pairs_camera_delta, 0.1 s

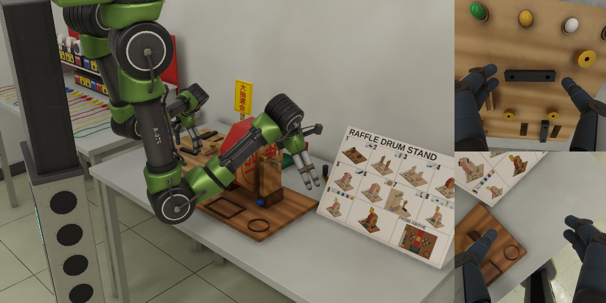R 219 59 1411, 39 82 42, 12 41 -90, 101, tips 0 -60 145, 12 58 147, -12 58 147. L -160 -25 2052, 3 91 42, -71 -28 65, 96, tips 0 57 145, 12 -56 147, -12 -56 147. Base. Camera 905, -3 -90 -43

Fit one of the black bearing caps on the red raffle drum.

R: position x=+0 y=+0 z=+0 grip=+1 thumb thumb_x=+0 thumb_y=+0 thumb_z=+0 index index_x=+0 index_y=+0 index_z=+0 middle middle_x=+0 middle_y=+0 middle_z=+0 | L: position x=+0 y=+15 z=+7 rotation rx=+0.5 ry=+1.4 rz=+0.6 grip=+1 thumb thumb_x=+0 thumb_y=+0 thumb_z=+0 index index_x=+0 index_y=+0 index_z=+0 middle middle_x=+0 middle_y=-1 middle_z=+0 | base forward=+0 left=+0 turn_left=+0.0
